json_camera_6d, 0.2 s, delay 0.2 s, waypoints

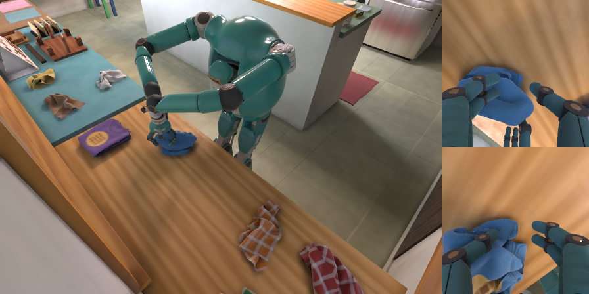R -297 -94 1339, 3 68 73, 9 -73 68, 49, tips 0 -34 146, 12 32 147, -12 32 146. L -262 -18 1197, -4 64 77, -99 10 -13, 44, tips 0 30 145, 12 -31 146, -12 -31 146. Base. Camera 1761, 0 -67 -74
{"right": {"position": [-0.297, -0.094, 1.339], "rotation": [-0.995, -0.042, 0.087, 0.090, -0.730, 0.678], "gripper": 0.049, "thumb": [0.000, -0.034, 0.146], "index": [0.012, 0.032, 0.147], "middle": [-0.012, 0.032, 0.146]}, "left": {"position": [-0.262, -0.018, 1.197], "rotation": [0.158, 0.761, -0.629, -0.987, 0.097, -0.131], "gripper": 0.044, "thumb": [0.000, 0.030, 0.145], "index": [0.012, -0.031, 0.146], "middle": [-0.012, -0.031, 0.146]}, "base": [0.000, 0.000, 0.000]}

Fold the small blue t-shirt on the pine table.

{"right": {"position": [-0.295, -0.084, 1.348], "rotation": [-0.999, -0.021, 0.045, 0.046, -0.736, 0.675], "gripper": 0.049, "thumb": [0.000, -0.034, 0.146], "index": [0.012, 0.032, 0.147], "middle": [-0.012, 0.032, 0.146]}, "left": {"position": [-0.263, -0.017, 1.201], "rotation": [0.088, 0.764, -0.640, -0.996, 0.049, -0.078], "gripper": 0.037, "thumb": [0.000, 0.028, 0.146], "index": [0.012, -0.028, 0.147], "middle": [-0.012, -0.027, 0.147]}, "base": [0.000, 0.000, 0.000]}
